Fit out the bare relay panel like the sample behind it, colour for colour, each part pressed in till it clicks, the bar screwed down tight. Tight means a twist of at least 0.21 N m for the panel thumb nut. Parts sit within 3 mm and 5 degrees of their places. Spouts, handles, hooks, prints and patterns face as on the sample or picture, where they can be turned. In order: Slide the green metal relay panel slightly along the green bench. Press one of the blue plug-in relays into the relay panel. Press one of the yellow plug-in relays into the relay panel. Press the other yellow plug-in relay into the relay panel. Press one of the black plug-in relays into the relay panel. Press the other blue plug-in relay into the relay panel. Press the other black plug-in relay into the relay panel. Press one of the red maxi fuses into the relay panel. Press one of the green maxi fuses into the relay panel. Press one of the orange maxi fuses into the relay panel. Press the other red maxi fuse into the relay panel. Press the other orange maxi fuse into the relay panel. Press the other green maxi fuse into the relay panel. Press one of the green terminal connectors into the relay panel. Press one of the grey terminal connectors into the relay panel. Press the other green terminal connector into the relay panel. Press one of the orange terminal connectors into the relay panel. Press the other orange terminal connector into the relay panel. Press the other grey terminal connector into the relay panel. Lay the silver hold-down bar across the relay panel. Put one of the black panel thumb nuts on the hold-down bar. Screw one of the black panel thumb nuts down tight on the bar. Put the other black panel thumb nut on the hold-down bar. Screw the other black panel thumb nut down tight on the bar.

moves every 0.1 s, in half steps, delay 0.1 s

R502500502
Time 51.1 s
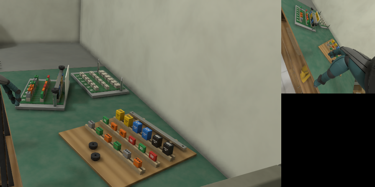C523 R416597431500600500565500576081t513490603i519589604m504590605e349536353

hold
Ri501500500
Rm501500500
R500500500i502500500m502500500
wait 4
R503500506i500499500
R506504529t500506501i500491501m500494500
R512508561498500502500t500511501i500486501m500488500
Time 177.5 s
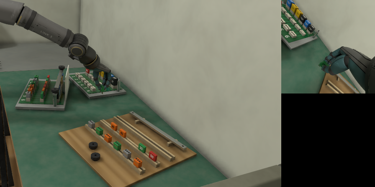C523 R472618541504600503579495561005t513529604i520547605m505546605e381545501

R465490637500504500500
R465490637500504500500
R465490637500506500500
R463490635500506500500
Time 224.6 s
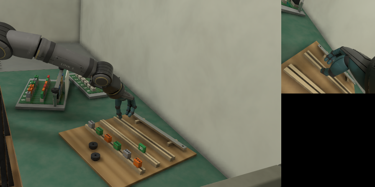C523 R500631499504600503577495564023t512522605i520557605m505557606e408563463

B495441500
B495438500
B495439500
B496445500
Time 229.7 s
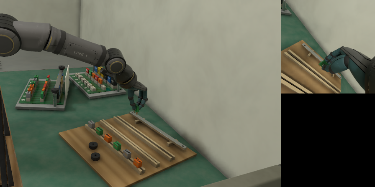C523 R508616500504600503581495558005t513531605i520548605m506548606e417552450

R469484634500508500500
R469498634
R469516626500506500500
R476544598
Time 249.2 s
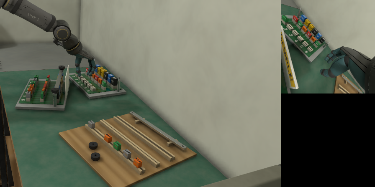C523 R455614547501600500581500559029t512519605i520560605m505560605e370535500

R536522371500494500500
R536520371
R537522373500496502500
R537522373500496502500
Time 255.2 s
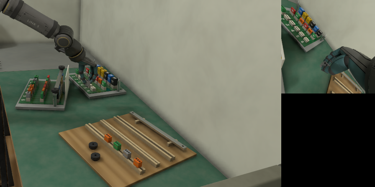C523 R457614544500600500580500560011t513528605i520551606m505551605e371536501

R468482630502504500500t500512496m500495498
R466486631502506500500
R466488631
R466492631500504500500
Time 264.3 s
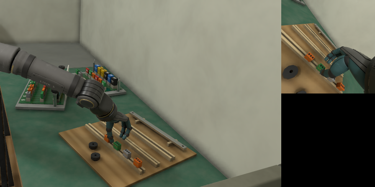C523 R496631463504600503577495564029t512518604i520560605m505560605e400565446

R502514500
R504526497
R504534497
R502528498
R500518500
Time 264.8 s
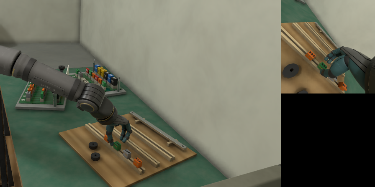C523 R496635463504600503577495564029t512518604i520560605m505560605e401568445

hold
hold
Rt501502500i500498500m500498500
Rt501505500i500496500m500495500
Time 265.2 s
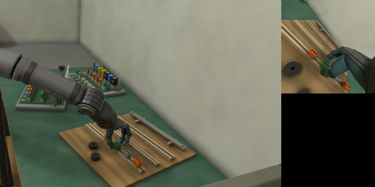C523 R496637463504600503577495564029t512518604i520559605m505560605e402568445

Ri500496500
Rt500504500i500496500m500495500
Rt500504500i500496500m500495500
Ri500496500m500495500
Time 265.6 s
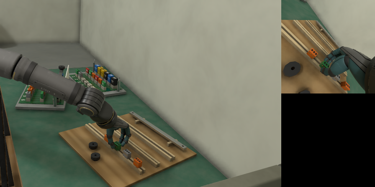C523 R496637463504600503577495564018t513524604i520554605m505554605e402568445

Rt500503500i500496500m500495500
Rt500504500i500495500m500495500
Rt500499500i500495500m500500499
Rt500501500i500499500m500499500
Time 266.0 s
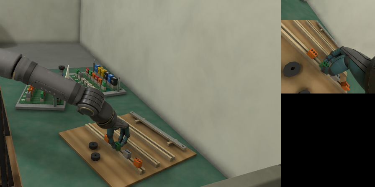C523 R496637463504600503577495564013t513525605i520550606m505550606e402568445

Rt500505498i500499499m500497498
Rt501511497i499498498m500495498
Rt501512497i499496499m500494498
Rt501510497i499495499
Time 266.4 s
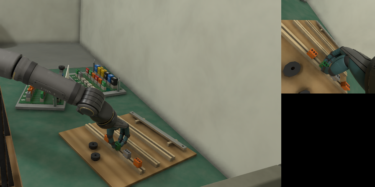C523 R496637463504600503577495564011t513527604i520551605m506550605e402568445

hold
Ri499495498m499494497
hold
hold
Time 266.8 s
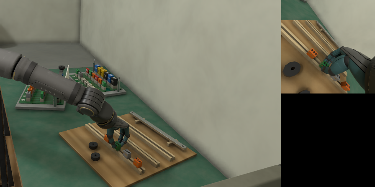C523 R496637463504600503577495564011t513526604i520550605m506549605e402568445

R499468504
R494440513
R484424546
R471434581500502500500
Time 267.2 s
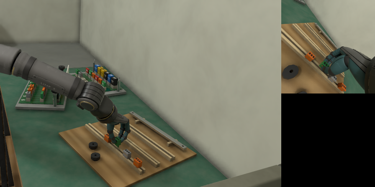C523 R495630465504600503577495564011t513526604i519550605m505549605e400564446

R460456611
R455476625
R454490629500504500500
R452498631
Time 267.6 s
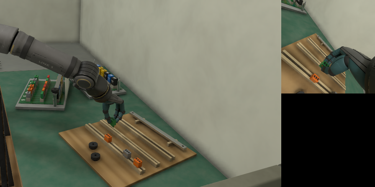C523 R488624485504600503577495563011t513526604i519550605m505549605e395552453

R452500633502504500500
R452500633502504502500
R452498631
R452498631500504500500
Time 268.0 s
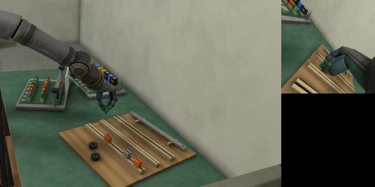C523 R480624507504600504579495561011t513526604i519550605m505549605e393545464

R454500631500504500500
R454500631500504500500
R454498633500504500500
R452498631500504500500
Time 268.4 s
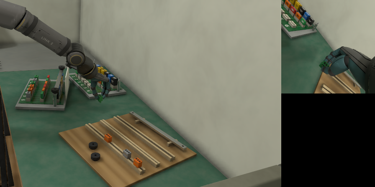C523 R472624530504600503581495559011t513526604i519550605m505549605e390541478

R452498631500504500500
R452498631500504500500
R454498633500504498500
R452500633500504498500
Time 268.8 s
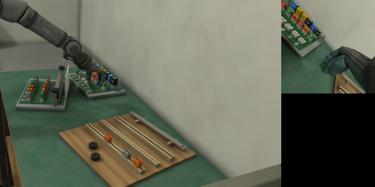C523 R464624552504600503582495557011t513526604i519550605m505549605e385541494

R452498633500504500500
R450498634500504500500
R452498633
R452500631500504500500
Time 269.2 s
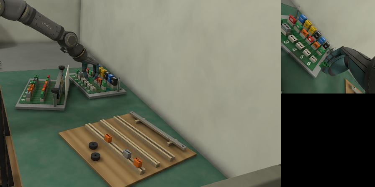C523 R456624575504600503583495555011t513526604i519550605m505549605e380546510

R452502631
R453506627t500510497m500496498
R458516612502502498500
R468526590
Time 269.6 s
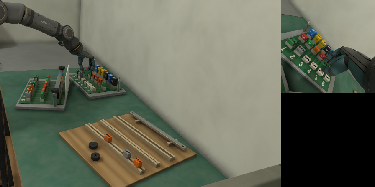C523 R447625597504600502584495554011t513526604i519550605m506549605e376556522

R480522555
hold
hold
hold
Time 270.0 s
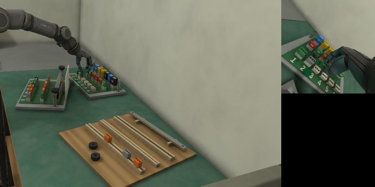C523 R445628604505600503584494553011t513526604i519550605m506550605e376562526

hold
hold
hold
R503498495
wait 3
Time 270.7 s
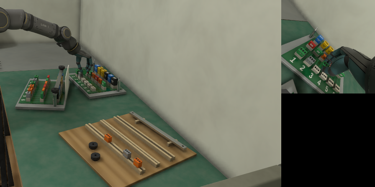C523 R445628604505600503584494553011t513526604i519550605m506550605e376561526

hold
R498514500498500502500
R496528503496500503500
R496536503
R498530500
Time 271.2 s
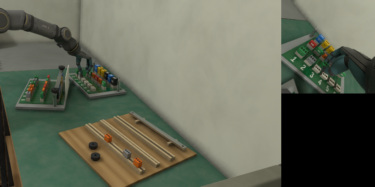C523 R445631604504600502585496553011t513526604i519550605m506550605e376564527

R500518498
hold
hold
hold
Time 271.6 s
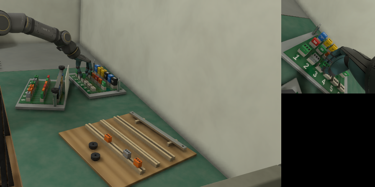C523 R444633604504600501584496553011t512527604i519550605m506550605e376564528

R502508498t502518494i499492498m499491497
R502514498t503528488i498487495m499486494
R502520498t504530486i498486494m499485493
R500526498t504530485i498485493m498484492
R500530498
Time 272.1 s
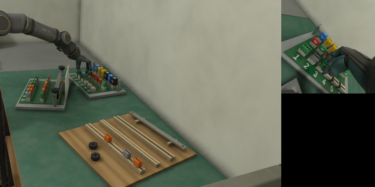C523 R445634604504600502584495553009t513528604i520549605m509549605e376565528

R500534498498500500500i497486494m495484492
hold
hold
hold
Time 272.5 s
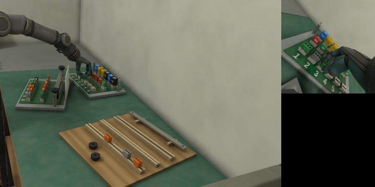C523 R445636604505600502585495553009t513528604i521549605m509549605e376566528

R500516500
R500506500
R500498500
R498494500t502524490i497489496m496487494
Rt501508498i499496499m498496499
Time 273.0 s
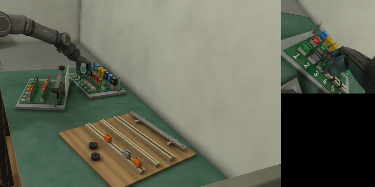C523 R445635604504600501585496553009t513527604i521549605m509549605e376565528

R498498500t500499500i500501500m500500499
Rt500499500m501501500
R500492498t500499499i500501499m501501499
R501466494t500498499i500502499m501502499
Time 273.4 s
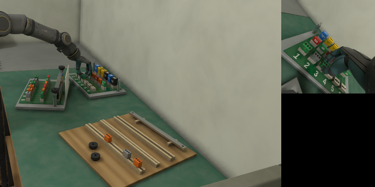C523 R445635604504600501585496553013t513525604i521551605m509551605e376565528

R505440483t500495500i500506500m500507499
R516444448500498500500t500492501i500510501m499511500
R531464408t500495501i499507501m498507501
R540488378500496502500m497503500
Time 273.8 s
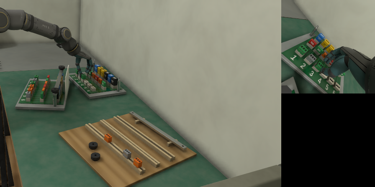C523 R446627600504600501584496554027t513520604i522558605m509559605e376557523

R544496367
R543500365m498500500
R544500367498496502500
R542500368
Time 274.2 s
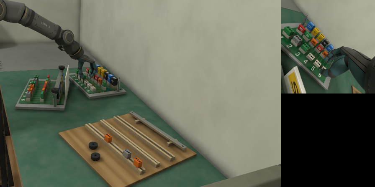C523 R453627578504600502583496555029t513519604i521560605m506560605e379546511

R544500367498496502500
R544500367498496502500
R544502367500496502500
R544502367500496502500
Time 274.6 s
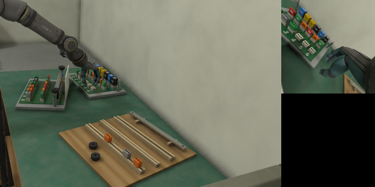C523 R461627555503600501582497557029t513519604i521560605m505561605e385541496

R544502367500496502500
R544500367498494502500
R543500365
R543500365498496502500
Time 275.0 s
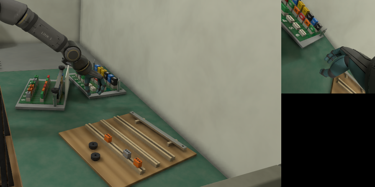C523 R468627533502600501580498560029t513519604i521560605m505561605e389541480

R543500365500496502500
R544502367500496502500
R544502367500496500500
R544502367500496500500
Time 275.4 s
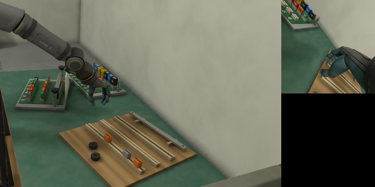C523 R475627510501600501579499562029t513519604i521560605m505561605e392544465

R543502365
R543504365498496502500
R542508370
R536518389
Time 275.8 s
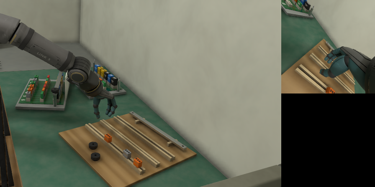C523 R483628488500600500577500563029t513519604i521560605m505561605e394550454

R530528411
R518524446
R509514474500500500500
hold
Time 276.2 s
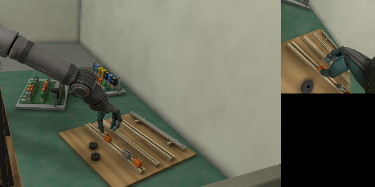C523 R487632473500600500577500564029t513519604i521560605m505561605e397556449

hold
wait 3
R499500504
hold
hold
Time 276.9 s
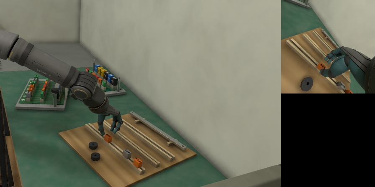C523 R487632473500600500577500564029t513519604i521560605m505561605e397556449

hold
hold
R502512500
R502524498
R504530497
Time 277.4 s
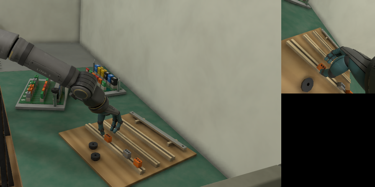C523 R487633473500600500577500564029t513519604i521560605m505561605e397557449

R502526500
R502516500
hold
R500502500
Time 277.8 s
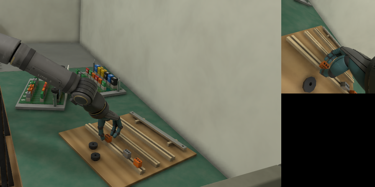C523 R488637473500600500577500564029t513519604i521560605m505561605e398559449

Rt500503500i499497500m500497500
Rt500505500i499495500m500495500
Ri500495500
Rt500504500i500495500m500495500
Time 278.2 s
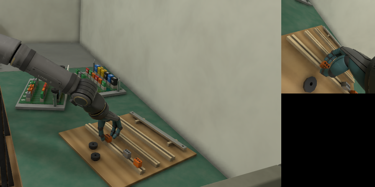C523 R488637473500600500577500564023t513522604i520557605m505557605e398559449

Rt500504500i500495500m500495500
Ri500495500m500495500
Rt500504500i500494500m500495500
R500500500500502500500t500502500i500494500m500495500
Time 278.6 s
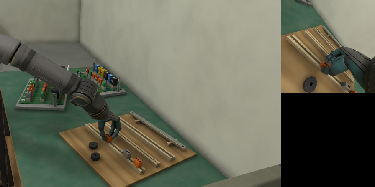C523 R488637473500600500577500564014t513525605i520551606m505552605e398559449

Rt500501500i500498500m500499500
R500500500t500506498i499497498m500498498
Rt501510497i499496498m500497498
Rt501512497i499495498m500496498
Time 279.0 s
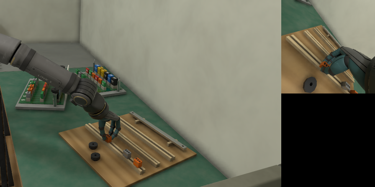C523 R488637473500600500577500563012t513526605i520550606m505550605e398558449

Rt501511497
Ri499494498m499495498
Ri499493498
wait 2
R499468504
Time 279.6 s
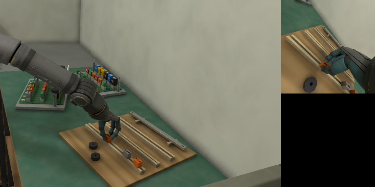C523 R488637473500600500578500563011t513527604i521549606m505550605e398558449

R496440513
R488416541
R479418571500502500500
R471436601
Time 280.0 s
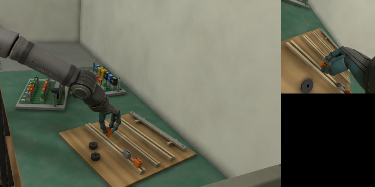C523 R487628477500600500578500563011t513527604i521549606m505550605e395552452

R463460617
R461480628500502500500
R460490630500504500500
R460494632
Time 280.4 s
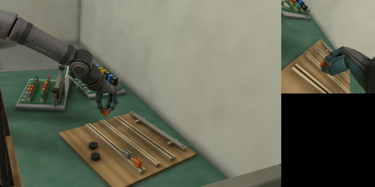C523 R481621496500600500579500562011t513527604i521549606m505550605e391544462

R460494632500504500500
R460494632500504500500
R462492630500504500500
R460494630502504500500
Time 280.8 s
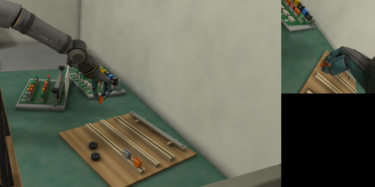C523 R474620519500600500580500560011t513527604i521549606m505550605e389540475

R462494630502504500500
R460494630500504500500
R462492632500504500500
R460492632500504500500
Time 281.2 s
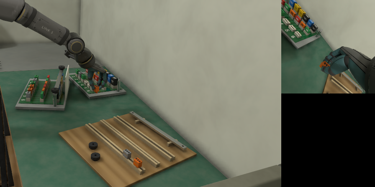C523 R467619541500600500581500558011t513527604i521549606m505550605e386540488

R462494632500504500500
R460494630500504500500
R460494630500504498500
R460494630500504498500e491534571
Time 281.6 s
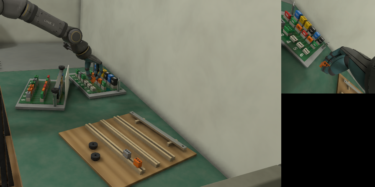C523 R460618564499600500583501556011t513527604i521549606m505550605e384543501

R460498630e496544572
R463512627502504500500
R464528619
R473550591
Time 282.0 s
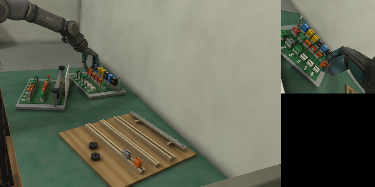C523 R453619586500600500584500554011t513527604i521549606m505550605e383552514

R481564559
R493552526
hold
R500506500
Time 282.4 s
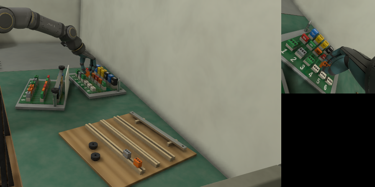C523 R450628596500600500584500554011t513527604i521549606m505550605e383559520

R500500498500502500500
hold
hold
hold
